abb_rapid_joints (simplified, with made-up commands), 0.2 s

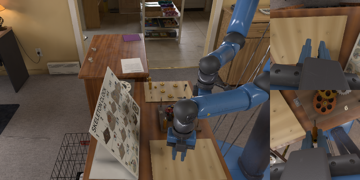R joints -52 13 87 0 -100 66, 352 127 133, 0 0 -100, -24 -97 0, 14. L joints 17 11 82 0 -93 60, 487 340 92, 0 0 -100, 97 -22 0, 20. Torso joints 818. Base. Camera 644 834 752, 0 -81 -58, -100 2 -2
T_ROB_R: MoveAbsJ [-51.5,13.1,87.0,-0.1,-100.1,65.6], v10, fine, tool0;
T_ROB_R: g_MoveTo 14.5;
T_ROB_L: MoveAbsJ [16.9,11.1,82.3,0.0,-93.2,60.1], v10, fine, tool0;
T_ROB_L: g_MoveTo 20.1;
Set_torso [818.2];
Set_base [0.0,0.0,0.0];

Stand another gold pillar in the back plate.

T_ROB_R: MoveAbsJ [-51.6,13.0,86.2,-0.1,-99.2,65.7], v30, fine, tool0;
T_ROB_R: g_MoveTo 0.0;
Set_base [0.1,-0.1,0.0];
